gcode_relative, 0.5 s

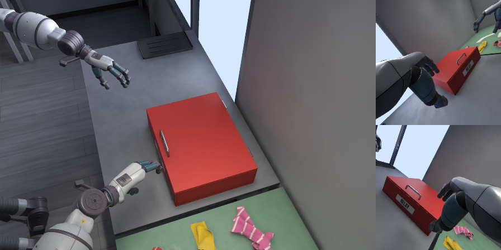R 640 -218 236, 42 25 -87, 81 33 48, 85, tips 21 5 153, 30 111 154, 6 111 154. L 634 280 240, 29 -31 -91, -74 53 -42, 85, tips 21 -5 153, 30 -110 154, 6 -111 154. Base. Camera 601 -808 1254, 20 59 -78, 95 -32 0

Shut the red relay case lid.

T1 G91 G1 X-1.3 Y-1.7 Z1.0 A-0.1 B0.3 C0.4 S84.9
